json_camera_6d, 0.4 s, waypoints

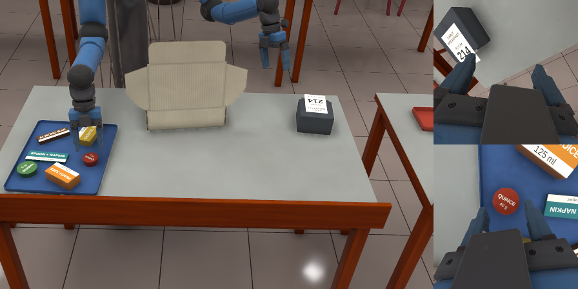R -403 6 1524, 2 94 35, -98 9 -18, 60. L 215 -288 1756, 17 90 40, -62 -21 75, 94. Base. Camera 1045, 5 -77 -63
{"right": {"position": [-0.403, 0.006, 1.524], "rotation": [0.197, 0.338, -0.920, -0.980, 0.088, -0.178], "gripper": 0.060}, "left": {"position": [0.215, -0.288, 1.756], "rotation": [-0.765, 0.374, -0.525, -0.622, -0.214, 0.753], "gripper": 0.094}, "base": [0.000, 0.000, 0.000]}

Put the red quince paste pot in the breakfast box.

{"right": {"position": [-0.402, 0.043, 1.536], "rotation": [0.198, 0.333, -0.922, -0.980, 0.084, -0.180], "gripper": 0.054}, "left": {"position": [0.215, -0.288, 1.756], "rotation": [-0.765, 0.374, -0.525, -0.622, -0.215, 0.753], "gripper": 0.094}, "base": [0.000, 0.000, 0.000]}
